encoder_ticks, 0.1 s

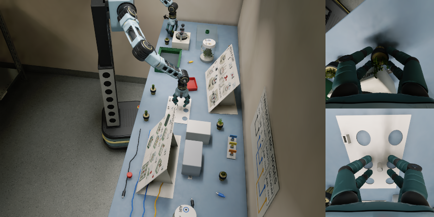R joints 50 76 -88 78 88 -51 18, 382 -513 49, 0 0 -100, 96 -27 0, 34, tips 19 -25 131, 19 25 131, -19 25 131, -19 -25 131. L joints 71 58 -111 83 83 -52 -106, 450 357 44, 0 0 -100, 72 70 0, 28, tips 19 22 131, 19 -23 131, -19 -23 131, -19 23 131. Torso joints 881. Base. Camera 60 -1889 1425, 10 69 -71, 99 -12 2
2612,2916,1046,2939,3052,1464,2253,34,19,-25,131,19,25,131,-19,25,131,-19,-25,131,2852,2704,790,2993,2987,1457,844,28,19,22,131,19,-23,131,-19,-23,131,-19,23,131,881,0,0,2048

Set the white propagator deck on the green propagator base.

2593,2890,1041,2907,3049,1490,2252,34,19,-25,131,19,24,131,-19,24,131,-19,-25,131,2853,2705,790,2995,2986,1456,845,20,19,17,131,19,-18,131,-19,-18,131,-19,18,131,881,0,0,2048
